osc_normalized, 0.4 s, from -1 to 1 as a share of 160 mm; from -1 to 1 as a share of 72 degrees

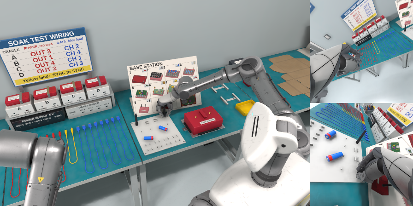R 743 -144 29, 1 0 -100, 59 81 0, 6, tips 16 37 134, 25 58 135, 7 62 136, -11 47 60. L 439 513 389, 0 0 -100, -100 0 0, 0, tips 27 -85 103, 30 -114 134, 6 -44 70, -11 -41 63. Base. Camera -113 455 998, 65 -40 -65, -54 -84 -1

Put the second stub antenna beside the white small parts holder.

[0.004, 0.001, -0.040, 0.000, 0.000, 0.000, 1.00, 0.000, 0.000, 0.000, 0.000, 0.000, 0.000, 0.000, 0.000, 0.000, 0.000, 0.000, 0.000, 0.000, 0.000, 0.000, 0.000, 0.000, 0.000, 1.00, 0.000, 0.000, 0.000, 0.000, 0.000, 0.000, 0.000, 0.000, 0.000, 0.000, 0.000, 0.000, 0.000, 0.000, 0.000]
